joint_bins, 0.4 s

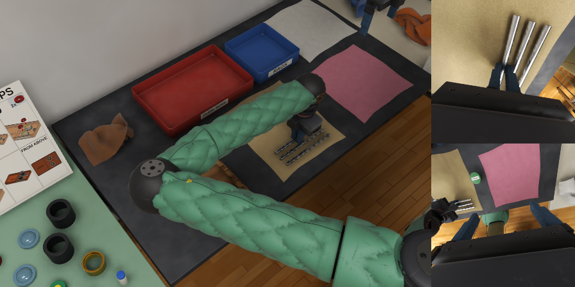R joints 103 64 -87 124 -77 99 -119, 611 -300 288, 0 0 -100, 0 -100 0, 110. L joints 82 30 -96 121 78 -85 1, 585 -14 17, 0 0 -100, -100 1 0, 11. Torso joints 665. Base. Camera 106 683 1091, 46 -37 -81, -62 -78 0

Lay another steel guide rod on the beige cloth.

128 128 128 128 128 128 128 255 128 128 128 128 128 128 128 1 128 128 128 128
